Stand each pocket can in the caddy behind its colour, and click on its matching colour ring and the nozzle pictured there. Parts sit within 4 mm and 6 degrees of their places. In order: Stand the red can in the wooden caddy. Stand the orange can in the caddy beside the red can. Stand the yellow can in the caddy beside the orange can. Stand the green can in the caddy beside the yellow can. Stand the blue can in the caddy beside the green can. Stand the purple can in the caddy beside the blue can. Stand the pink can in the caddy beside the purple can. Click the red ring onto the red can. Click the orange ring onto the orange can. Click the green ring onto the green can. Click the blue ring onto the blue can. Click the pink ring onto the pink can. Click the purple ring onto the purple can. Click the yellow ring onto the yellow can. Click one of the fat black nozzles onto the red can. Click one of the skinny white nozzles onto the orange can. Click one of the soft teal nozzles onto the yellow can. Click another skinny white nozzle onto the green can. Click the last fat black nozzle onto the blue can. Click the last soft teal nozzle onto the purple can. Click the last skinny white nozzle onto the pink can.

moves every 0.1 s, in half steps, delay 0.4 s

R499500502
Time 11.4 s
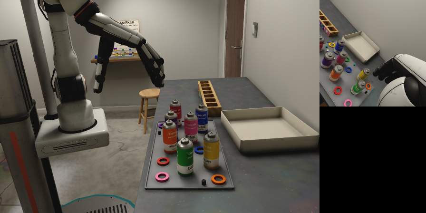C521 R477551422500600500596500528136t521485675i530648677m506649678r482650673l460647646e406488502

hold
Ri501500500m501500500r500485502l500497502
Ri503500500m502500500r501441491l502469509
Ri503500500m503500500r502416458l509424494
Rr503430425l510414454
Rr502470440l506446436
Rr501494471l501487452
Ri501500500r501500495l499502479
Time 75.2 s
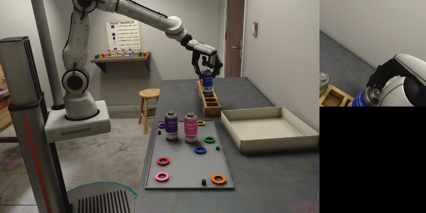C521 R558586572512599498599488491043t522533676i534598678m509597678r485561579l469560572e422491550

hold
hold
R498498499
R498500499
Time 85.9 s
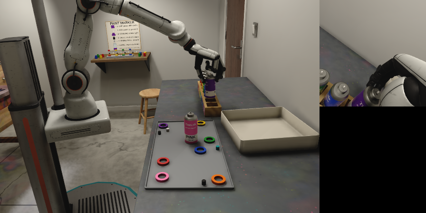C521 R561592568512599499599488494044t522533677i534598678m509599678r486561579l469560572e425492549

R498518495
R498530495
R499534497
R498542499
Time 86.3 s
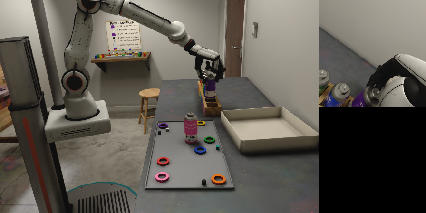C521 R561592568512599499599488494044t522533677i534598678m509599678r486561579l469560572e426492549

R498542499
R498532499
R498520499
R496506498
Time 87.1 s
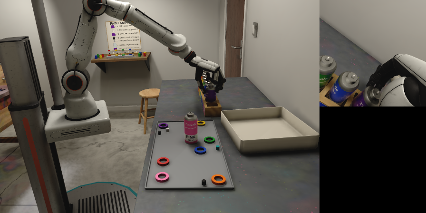C521 R561606567512599499599488494044t522533677i534598678m509599678r486561579l469560572e431494550

Rt501500500i500499500m500499500
R498500499t500499500i500501500m500501500
R498498499t500498500i500502500m500502500
R496484498t500498500i500502500m500502500
R495462496t500497500i500503500m500502500
R493434488t500493500i500508500m500508500r500497504l501497503
R488416474500502500500t500493500i500508500m500508500r500496505l500498504
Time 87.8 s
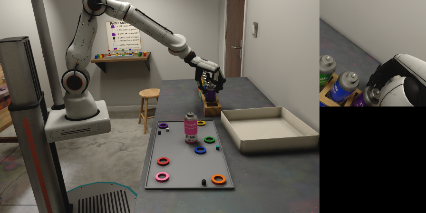C521 R561606567512599499599488494046t522532677i534599678m509600678r486561579l469560572e431494550

R480414455500510500500r500498509l501497508
R473422436502516501500r500499506l500499505
R467438417499522502500
R461458406499524502500r500500503l501500502
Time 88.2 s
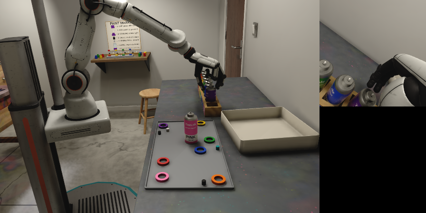C521 R560599566512599499599487494054t522528677i534604678m509604678r486560580l469559573e427493549

R458478402499526502500r500500503l501500502
R459488396499528502500r500500503l501500502
R459500396499530502500r500500503l500500503
R458508398497530501500
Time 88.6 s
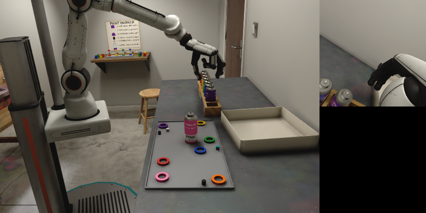C521 R555582553513599498598487483065t522523677i534609678m509610678r486557589l469556580e416489546

R456514397497530501500
R458514398497530501500l501499501
R458518398497528501500
R458520398497526501500
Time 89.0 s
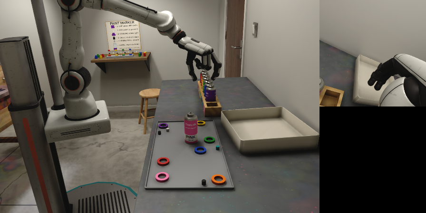C521 R547579532512599497592488464065t522523677i534609678m509610678r486557592l469556583e408488544

R460520399497524501500
R459522400497520501500
R463524407
R467528417497504501500
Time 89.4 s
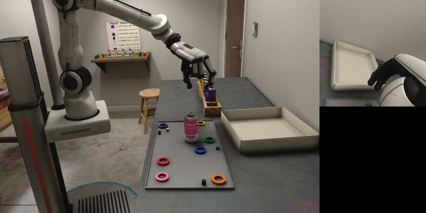C521 R539582513511599495584488447065t522523677i534609678m509610678r486557594l470556585e404488543

R477526442
R487522467
R494512486
hold
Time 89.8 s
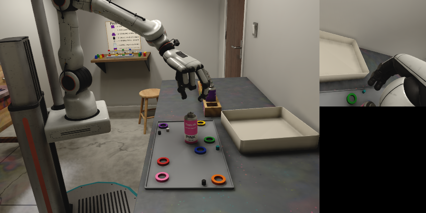C521 R530586491510599493575488435065t522523677i534609678m509610678r486557594l470555585e404488542

hold
R499500502
hold
R499502502
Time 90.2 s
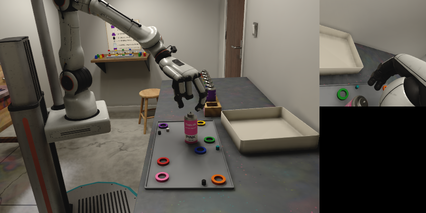C521 R526592480509599492575488434065t522523677i534609678m509610678r486557594l470555585e406488540

R500516504
R500534504
R501552503
R499560502
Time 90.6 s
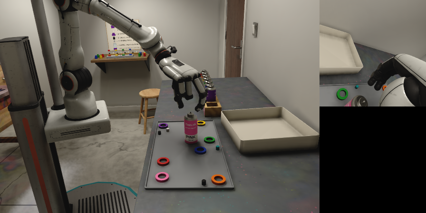C521 R526592480509599492574488434065t522523677i534609678m509610678r486557594l470555585e406488540

R499554502
R500536500
R498516499
hold
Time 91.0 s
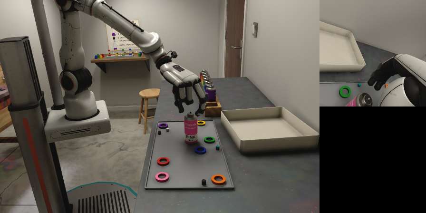C521 R526599481509599492575488434065t522523677i534609678m509610678r486557594l470555585e409488539

hold
hold
Rt500503500i500498500m500497500
Rt500505500i500495500m500495500
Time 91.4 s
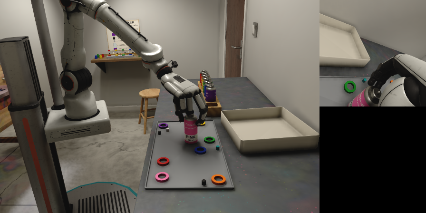C521 R526608481509599492575488434065t522523677i534609678m509610678r486557594l470555585e413489537

Rt500505500m500495500
Rt499505500i500495500m500495500
Rt499504500i500496500m500495500
Rt500504500i500496500m500495500
Rt500504500i500496500m500495500
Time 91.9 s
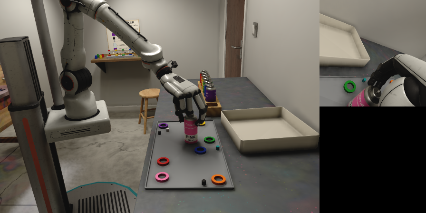C521 R526607481509599492574488434063t522524677i534608678m509608678r486557594l470555585e413489537

Rt500505500i500496500m500499500
Rt500500499i500496500
Rt500504499i500499500m500497499
Rt501511498i499496499m500493498r500500497l500501497
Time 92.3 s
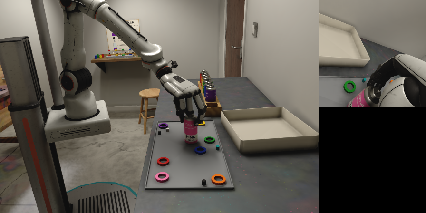C521 R526607481509599492574488434049t521531677i534601678m509601678r486557594l470555585e413489537

Rt502519496i499493498m500491497r500500496l501500496
Rt502520496i499492498m499491497r500500496l501501496
Rm499490497r500500496l501501496
R499496502t501519496i499492498r500500496l501501496
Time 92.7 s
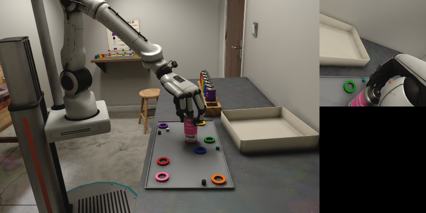C521 R526607481509599492574488434047t521531677i534599678m509600678r486557594l470555585e413489537

R500488504m500490497r500501496
R505476509r500501496l500501497
R512462526r499501496l500501497
R520454545500498500500
